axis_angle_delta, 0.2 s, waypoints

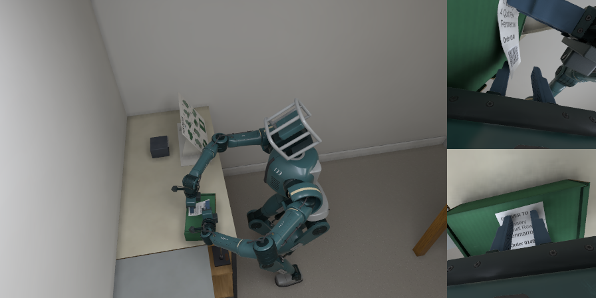R 549 31 88, 7 -1 -100, -16 -99 0, 30. L 467 56 116, -10 -96 -24, 5 -25 97, 34. Base. Camera 502 1027 1464, -9 -71 -70, -99 17 -4

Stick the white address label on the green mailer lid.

right position: 0.1 0.0 -0.4; rotation: -0.82 0.56 -0.13 0.4; gripper: 3.0
left position: -3.9 0.7 0.0; rotation: -0.01 -0.12 0.99 4.1; gripper: 2.9
base: 0.0 0.0 0.0
